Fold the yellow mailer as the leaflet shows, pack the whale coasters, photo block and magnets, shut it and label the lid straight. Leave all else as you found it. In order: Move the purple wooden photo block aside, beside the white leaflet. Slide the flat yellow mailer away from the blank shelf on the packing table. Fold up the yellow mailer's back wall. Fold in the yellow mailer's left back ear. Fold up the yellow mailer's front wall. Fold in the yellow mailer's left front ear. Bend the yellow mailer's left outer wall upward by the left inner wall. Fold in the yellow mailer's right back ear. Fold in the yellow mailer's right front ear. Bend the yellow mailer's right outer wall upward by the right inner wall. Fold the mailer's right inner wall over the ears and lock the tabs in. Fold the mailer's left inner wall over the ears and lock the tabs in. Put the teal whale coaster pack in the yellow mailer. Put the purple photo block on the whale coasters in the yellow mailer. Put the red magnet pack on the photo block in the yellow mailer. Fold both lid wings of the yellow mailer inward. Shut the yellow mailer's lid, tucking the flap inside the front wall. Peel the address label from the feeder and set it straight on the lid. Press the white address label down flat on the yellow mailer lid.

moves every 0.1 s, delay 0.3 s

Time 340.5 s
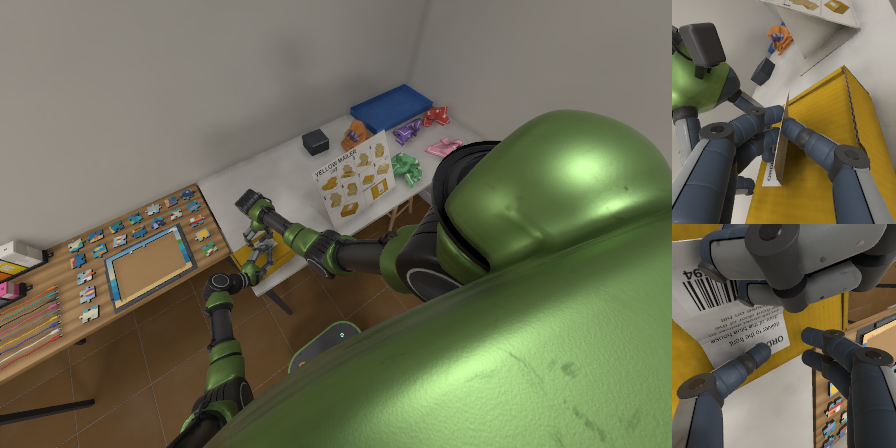C560 R416714354459587472429450451028t500479644i512524647m488524646e494641309 L431710343535519592547581465000t500505643i512493646m488493646e439656225

Rt500490503 Lt500502500i500498500m500498500
Rt500489503 Lt500503500i500497500m500496500
Rt500489503 Lt500504500i500496500m500495500
Rt500488503 Lt500507501i500495500m500495500
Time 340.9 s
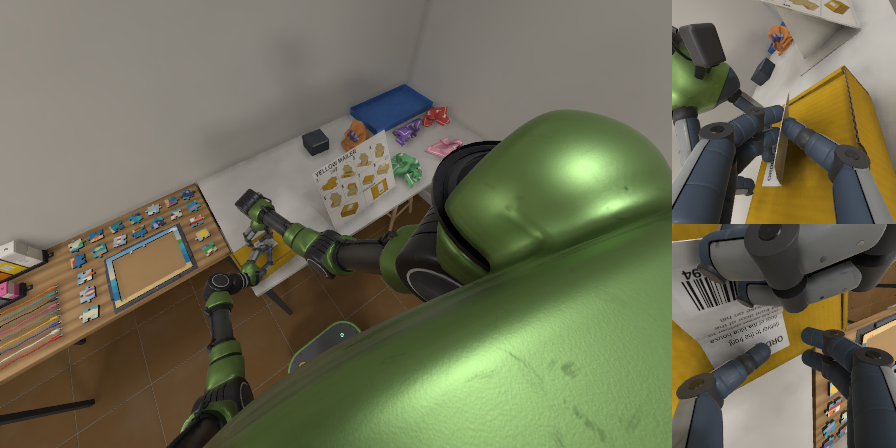C560 R416714354459587472429450451028t500479644i512524647m488524646e493641309 L431710343535519592547581465000t500506644i512492646m488493646e439656225

Lt500509501i500496500m500496500
Rt500487503 Lt500509502
Rt500487503 Lt500507502m500498501
Rt500486503 Lt500505502
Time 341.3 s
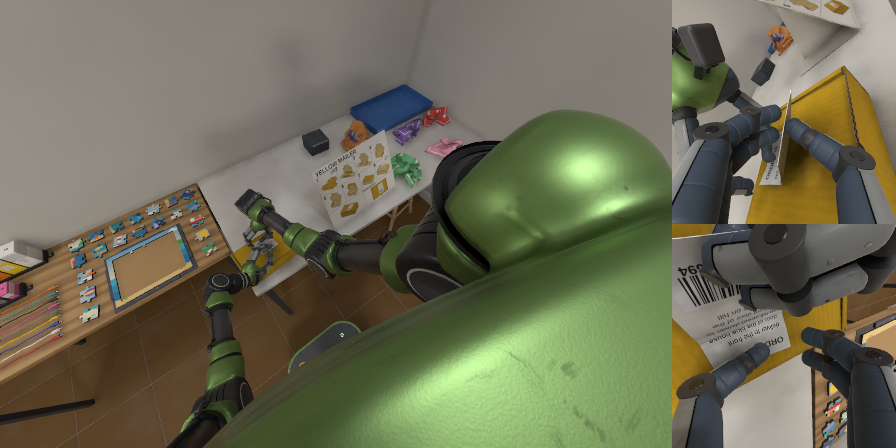C560 R415714355458587472429450451029t500478645i512524647m488524646e493641309 L431710343535519592547581465005t500510644i512488646m488488646e439656225

Li500499500
Rt500486503 L501500500
Rt500485502 L504499493
L507499485t500500501
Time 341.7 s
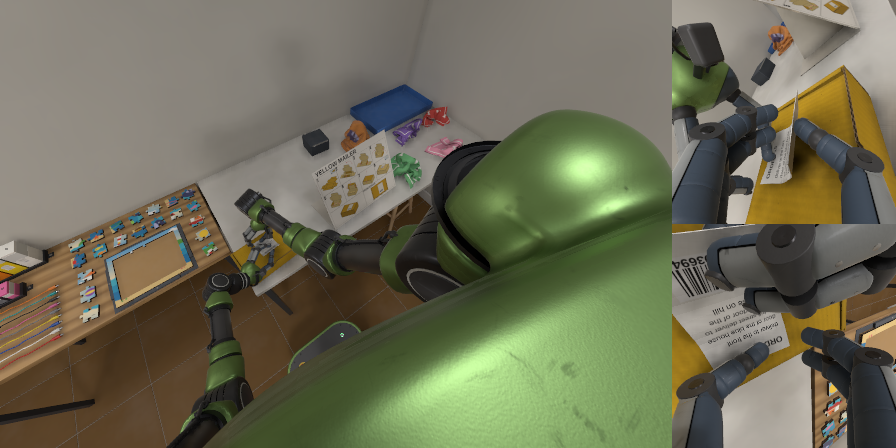C560 R415714355458587472429450451030t500477645i512524647m488524646e493641310 L431710343535519592547581465015t500518645i512486646m488485647e439656226

L510498477t500499500
Rt500484503 L510497472t500497499
R502505499 L507496466t500497499
L500495462t500497499
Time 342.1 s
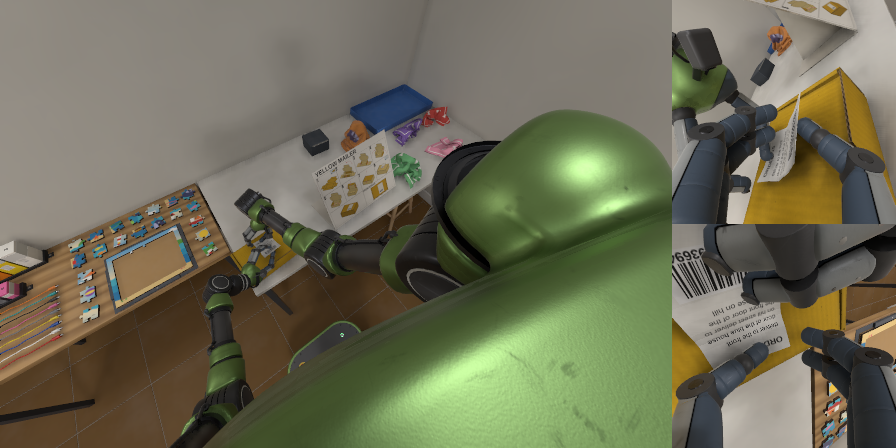C560 R415714355458587472429450451030t500477645i512524647m488524646e493641309 L432710341535519591547581465018t500520647i512485646m488485647e441657223

Rt500484503 L487493462
R503506499 L476492464
R506506495 L470492467
R509507492t500484502 L470492469
